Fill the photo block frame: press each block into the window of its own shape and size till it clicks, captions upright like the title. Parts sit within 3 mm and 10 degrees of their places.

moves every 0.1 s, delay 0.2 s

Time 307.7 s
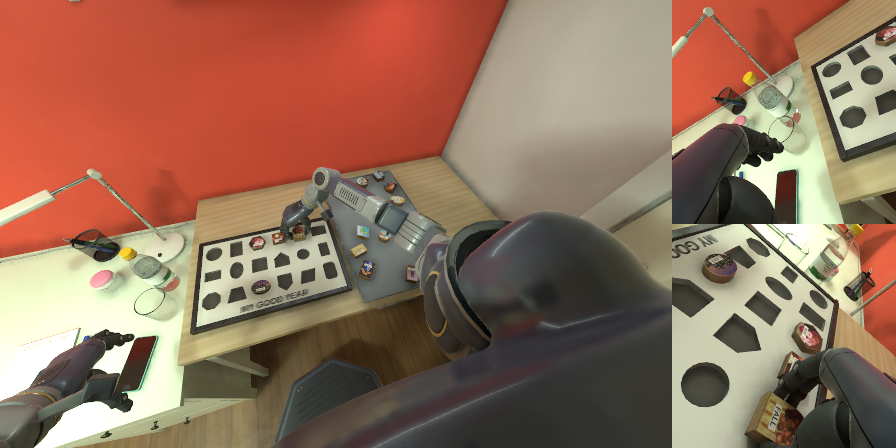C552 R468658366498600499404498472035t515520625i524570625m507570625r490543556l478542551e551605326 L405620262500600500551500414096t515512623i521394624m504394625r487393622l472396602e409590164 E469552

hold
Rt501513498i499495499m500495499
Rt500504499i500498499m500498499
R500501499t500499500i500501500m500501500
Rt500498500i500502500m500502500
R501499499t500497500i500503500m500503500e501497503
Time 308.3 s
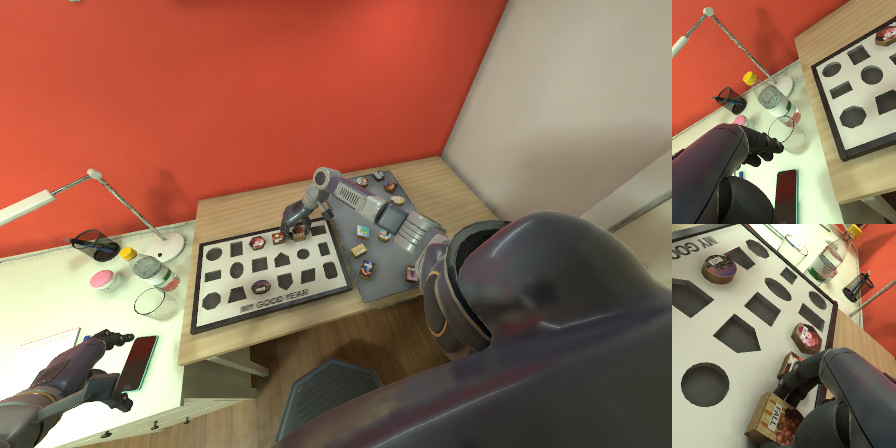C552 R468658366497600499404497471036t515520624i523570625m507570626r490543556l478542551e551605327 L405620262500600500551500414096t515512623i521394624m504394625r487393622l472396602e409590164 E469552

R501492499t500496500i500504500m500504500
R502485500500500499500
R507485502501500496500t500499500i500503500m500504500r500498502l500499502
R512489504503500493500t500501500r500499504l500499503
R515495505504500490500r501497505l501497504
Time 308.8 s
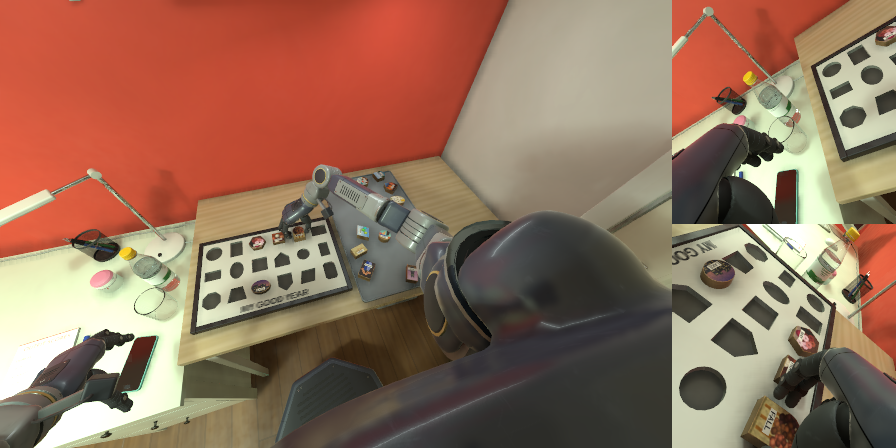C552 R468655366498600499404498471045t515515624i523575625m507575625r490543556l478542551e552603328 L405620262500600500551500414096t515512623i521394624m504394625r487393622l472396602e409590164 E469552

R515499506504500490500i500501500r500499506l501499505
R510504504502500494500t500501500r500500504
R504508501r500501503l500500503
R501513499r500500502
R501517499r500500502l500500502
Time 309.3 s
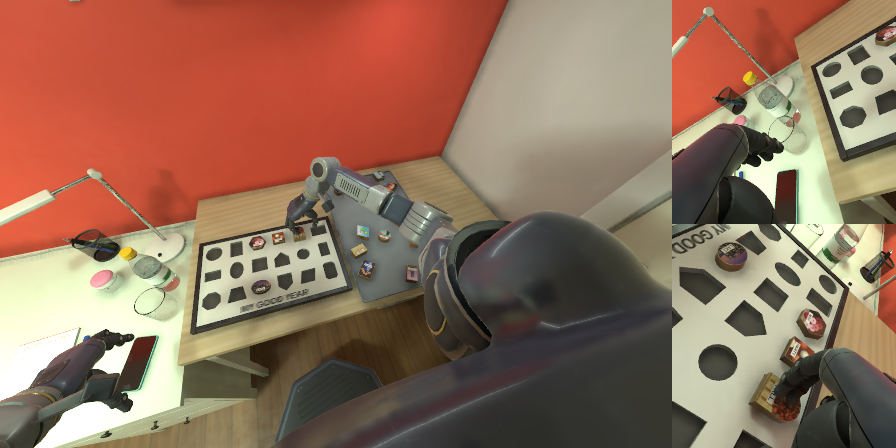C552 R475653369513599504405514472046t515516624i524577625m507577625r490540563l479539557e553599330 L405620262500600500551500414096t515512623i521394624m504394625r487393622l472396602e409590164 E469552

R502517500
Ri500505501r500500501
Ri500506502m500505502
Ri501507502m500506502
R504512501t500497500i501512502m499511502
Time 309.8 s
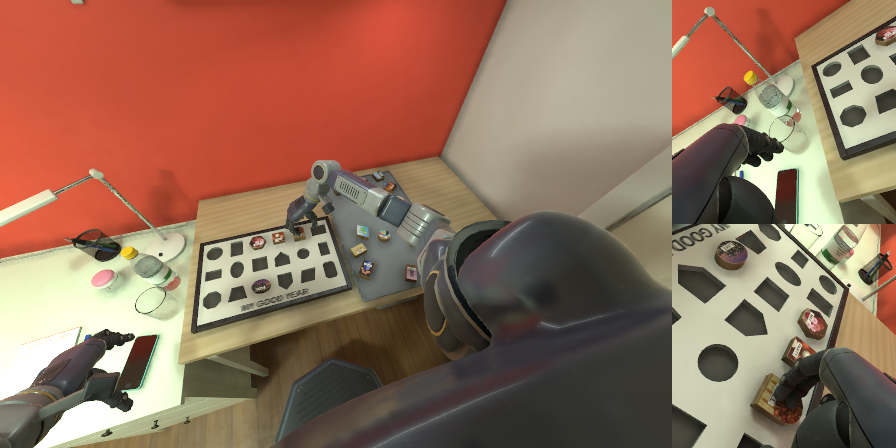C552 R474655370510599504405511472042t515516624i523572624m506573624r490541565l478539559e552601331 L405620262500600500551500414096t515512623i521394624m504394625r487393622l472396602e409591165 E469552

R504501500t500491500i500520502m499518502
R504490500t500492500i500521501m499520501e505492505
R507487499i500519500m500516500e509493503
R515488498501502499500i500502500m501501500
R530491495500503501500i500494500m501494500
